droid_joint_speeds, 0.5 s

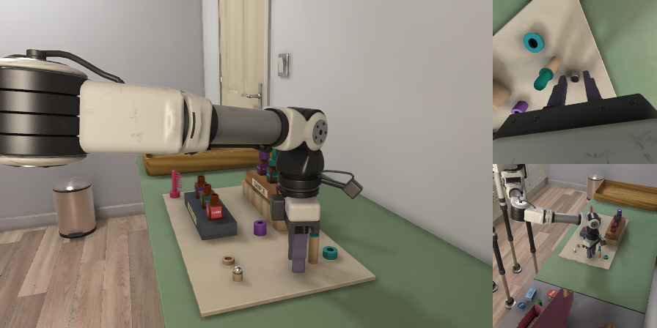R joints 42 94 -100 86 -86 81 -136, 813 5 31, 0 0 -100, 0 -100 0, 31. Torso joints 633. Base. Camera 705 -551 355, 4 96 -27, 100 -4 0

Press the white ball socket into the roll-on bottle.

[0.00, 0.00, 0.00, 0.00, 0.00, 0.00, 0.00, 0.89, 0.000, 0.000, 0.000, 0.000]
